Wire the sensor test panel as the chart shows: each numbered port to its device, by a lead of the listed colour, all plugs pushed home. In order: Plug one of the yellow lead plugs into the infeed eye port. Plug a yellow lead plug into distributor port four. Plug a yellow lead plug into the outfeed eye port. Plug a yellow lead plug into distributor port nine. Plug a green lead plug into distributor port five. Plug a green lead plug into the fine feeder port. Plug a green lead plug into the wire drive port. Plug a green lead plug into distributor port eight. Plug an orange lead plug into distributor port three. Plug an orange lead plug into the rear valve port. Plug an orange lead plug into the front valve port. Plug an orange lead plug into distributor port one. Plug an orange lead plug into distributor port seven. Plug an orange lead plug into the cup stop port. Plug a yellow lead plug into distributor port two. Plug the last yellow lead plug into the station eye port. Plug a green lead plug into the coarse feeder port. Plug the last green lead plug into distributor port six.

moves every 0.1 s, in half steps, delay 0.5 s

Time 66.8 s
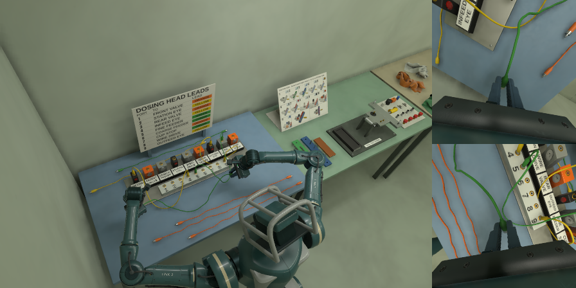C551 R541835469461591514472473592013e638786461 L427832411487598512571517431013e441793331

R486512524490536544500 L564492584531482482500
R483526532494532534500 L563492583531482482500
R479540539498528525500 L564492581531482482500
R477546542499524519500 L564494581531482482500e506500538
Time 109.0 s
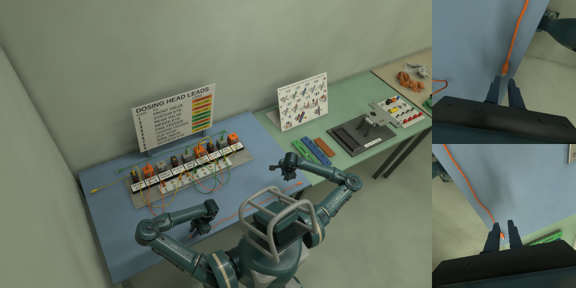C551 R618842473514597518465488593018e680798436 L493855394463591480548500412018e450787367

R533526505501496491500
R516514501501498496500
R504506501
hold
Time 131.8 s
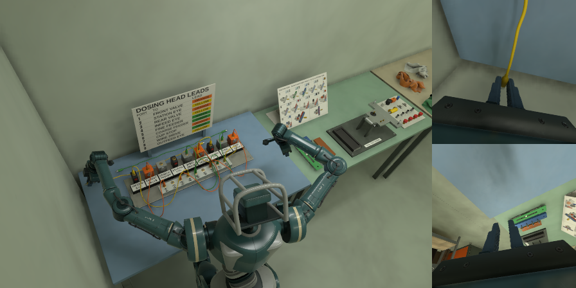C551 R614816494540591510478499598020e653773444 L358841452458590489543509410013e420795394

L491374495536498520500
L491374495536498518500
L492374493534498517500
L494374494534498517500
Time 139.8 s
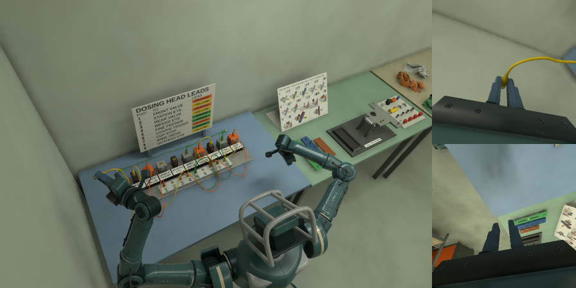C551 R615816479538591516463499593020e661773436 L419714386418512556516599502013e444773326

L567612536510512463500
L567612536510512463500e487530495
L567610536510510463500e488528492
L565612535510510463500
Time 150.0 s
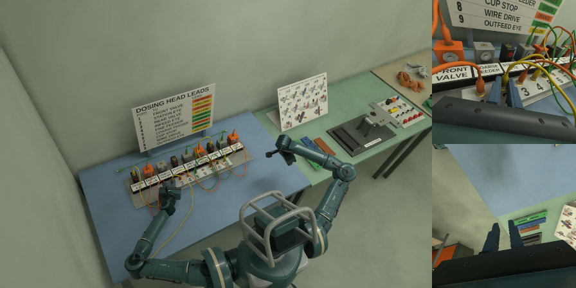C551 R615815479538591516463499593020e661773436 L463854467500537593600500500013e440821346

L499496502e500500500
Le501502503
hold
hold
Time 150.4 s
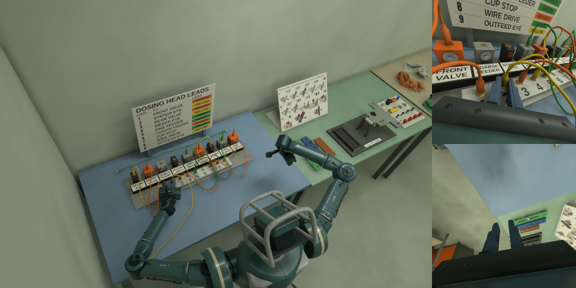C551 R615816479538591516463499593020e661773436 L463854467500537593600500500013e440822346

hold
L499496502500500500514
L499498502500500500507
hold
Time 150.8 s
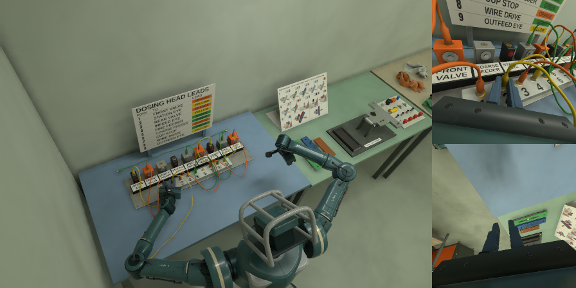C551 R615816479538591516463499593020e661773436 L463854468500539592600500500013e440821346

L501506498
hold
hold
L500502500
L498502499
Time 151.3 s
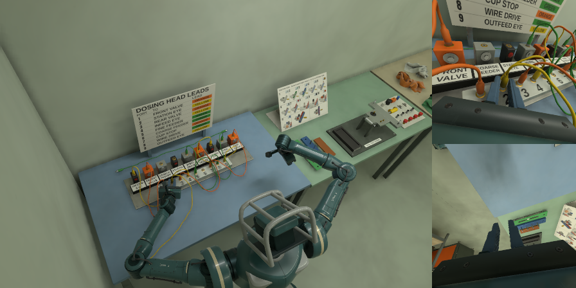C551 R615815479538591516463499593020e661773436 L462853468500539592600500500020e440821346

L500496491
L500490478
L499480459
L497468445
L492450436
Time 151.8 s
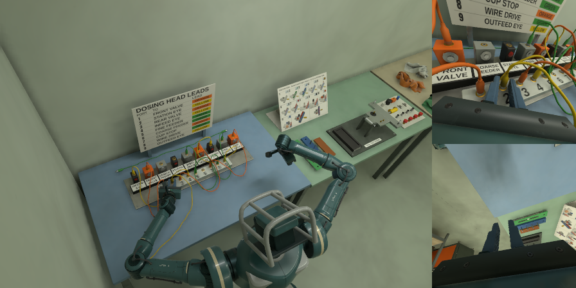C551 R615816479538591516463499593020e661773436 L463854468500539592600500500020e440822346

L487440433499502502500
L482444430490508506500
L477456426481516511503
L476476427478522513500
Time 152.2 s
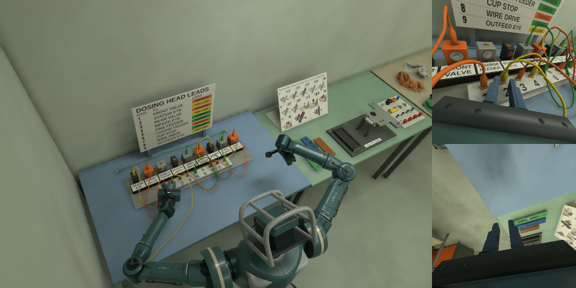C551 R615816479538591516463499593020e661773436 L462851461500539592600500501020e439820342

L479494431472526515495
L480504429467530517500
L476506420462536521500
L473506408458540526500
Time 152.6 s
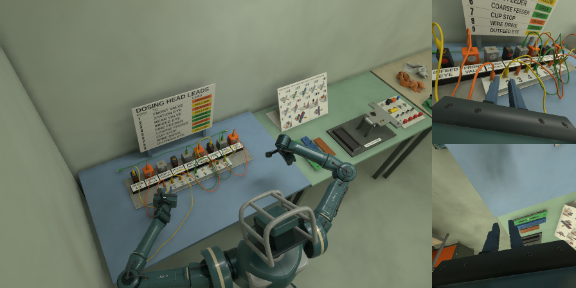C551 R615816479538591516463499593020e661773436 L459839447502544590600502497020e438810327

L473508403453542526500
L470510400451538525500
L469510399451530525500
L469510399451520525500
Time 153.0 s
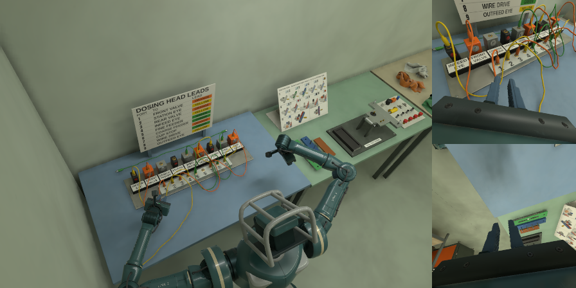C551 R615816479538591516463499593020e661773436 L454838431512563577596511476018e440804315

L467510398452510527500
L467510398451502529500
L468510396451498529500
L468512396451496529500
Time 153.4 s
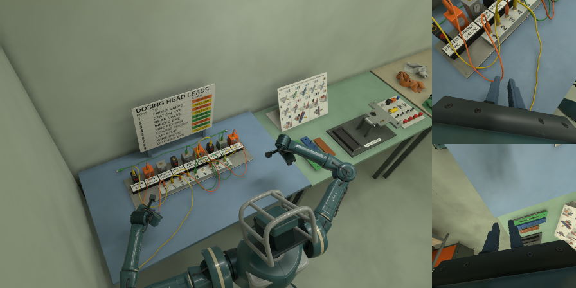C551 R615816479538591516463499593020e661773436 L448839410516586548583514447018e441802309

L467514398454496528500
L469518403458496526500e509500478
L471528411465494520500e512500472
L474536419470492514500
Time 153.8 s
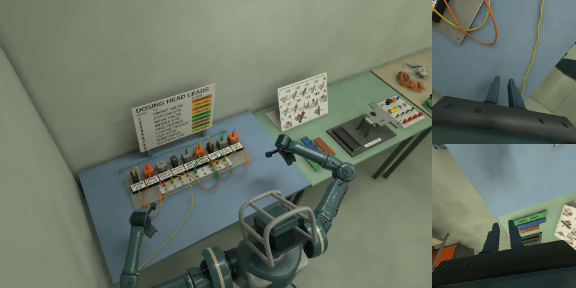C551 R615816479538591516463499593020e661773436 L441841388500599515577510437018e443802306

L477542426477492511500
L479544435480494508500
L485534454487494504500
L492524471492496503500
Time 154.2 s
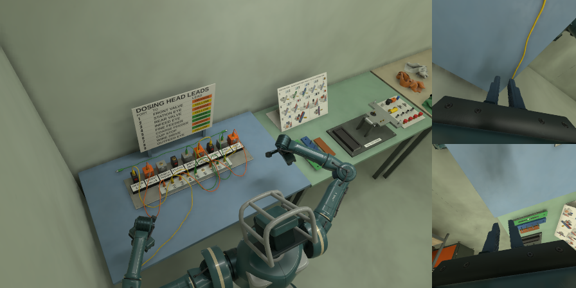C551 R615816479538591516463499593020e661773436 L435844367481597484578505437018e445801302

L496514487
hold
hold
hold
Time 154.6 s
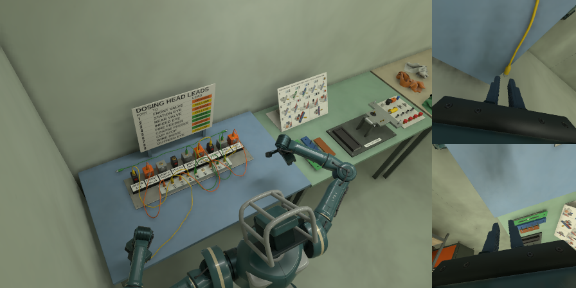C551 R615816479538591516463499593020e661773436 L430853352476592468580500441018e448799295

hold
L502510501500506500500
L504522502500510500500
L502532501500510500500
L502536501500506500500
L501532503
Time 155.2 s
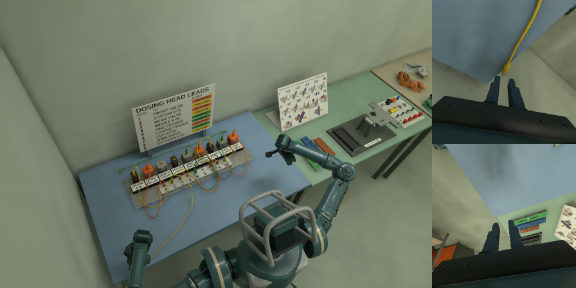C551 R615816479538591516463499593020e661773436 L430855350475591466581500442018e449798294

L502526501500502500500
L500516500
L500510500
hold
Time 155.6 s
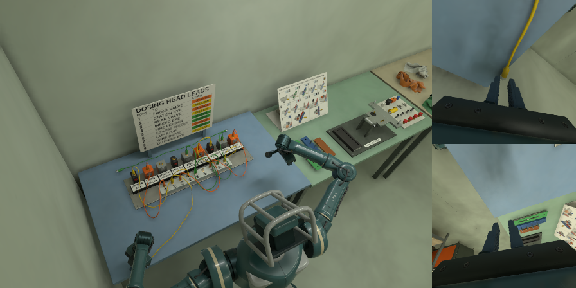C551 R615816479538591516463499593020e661773436 L430859350474591467578500437018e449798294

hold
hold
L500508500500500500493
L500506500
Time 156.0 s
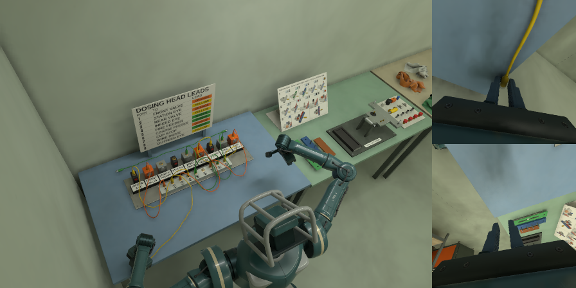C551 R615816479538591516463499593020e661773436 L430864350473591467577500436018e449798294

L504504497499500497500
hold
hold
hold
hold
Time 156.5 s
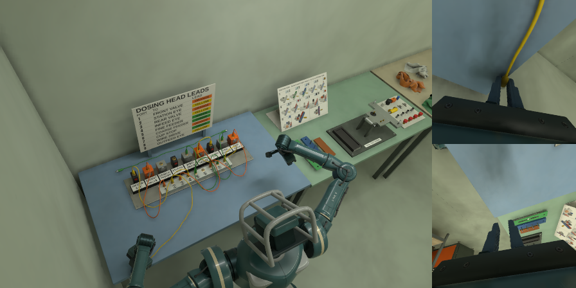C551 R615816479538591516463499593020e661773436 L430864350472590468577501436014e449798295

L501502498
L499496502
L498488508
L495474518
L493460530
L493452544
L496450552
L497458546
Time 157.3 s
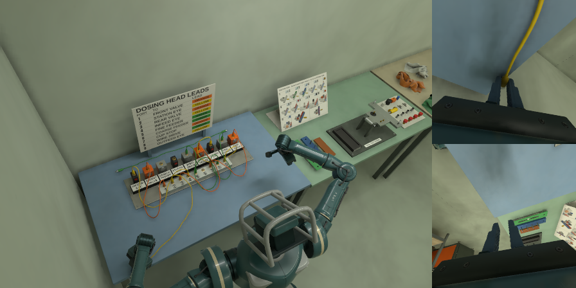C551 R615816479538591516463499593020e661773436 L430864350472591468577500436014e449798295

L499470533
L498484517
L499494506
hold
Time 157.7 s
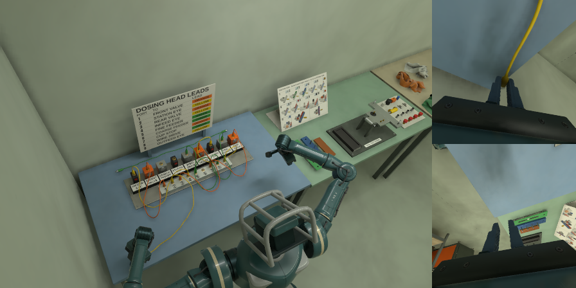C551 R615816479538591516463499593020e661773436 L429856357473591468577500436014e446800299

hold
L505494512505498498500
L510484528511496497500
L519470550520492492500
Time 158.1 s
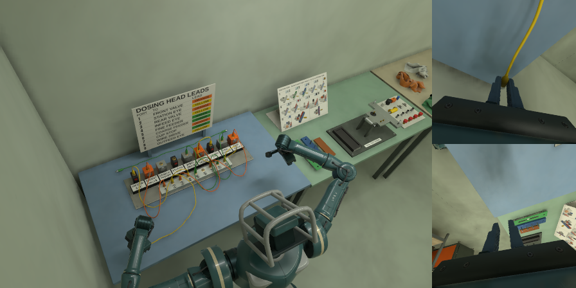C551 R615816479538591516463499593020e661773436 L428850364473591468577500436014e443802307

L525460569528490490500
L529452580533488488500
L531450583536488487500
L532448586536488487500
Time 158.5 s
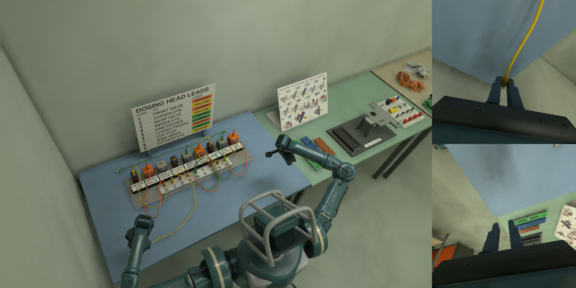C551 R615816479538591516463499593020e661773436 L429848366474592470578501437014e442802307

L531450588536488487500
L532456591536488487500
L534464592536486487500
Re500502500 L535474594536486487500e495496531
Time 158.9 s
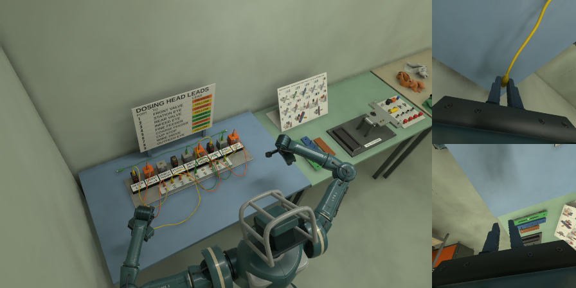C551 R615816479538591516463499593020e661773436 L434840381483598488583507444014e440803313

L536482597538488488500
L536488597538488488500
L537492600539488486500
L535492599536488487500
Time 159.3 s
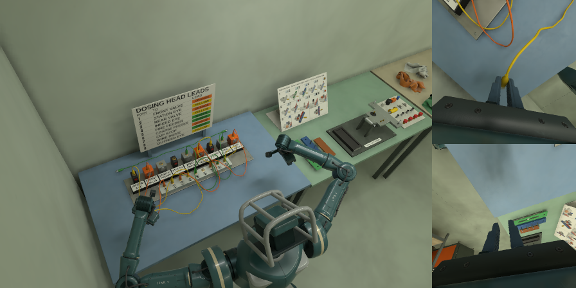C551 R615816479538591516463499593020e661773436 L441830400492599512588513455014e438803322

L535492599536486487500
L536492601538486488500
L535492599538486488500
L535492599538488488500
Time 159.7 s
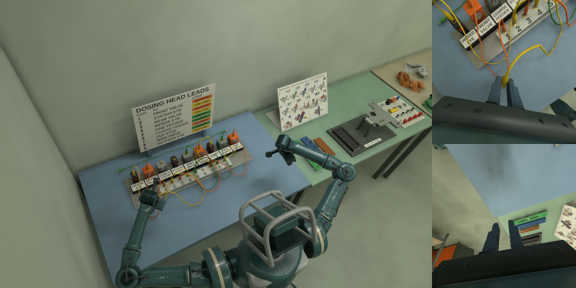C551 R615816479538591516463499593020e661773436 L449826421499592538594515468014e437803330

L535494599538488488500
L533498598536488487500
L531504592533488488500
L523516582527490491500
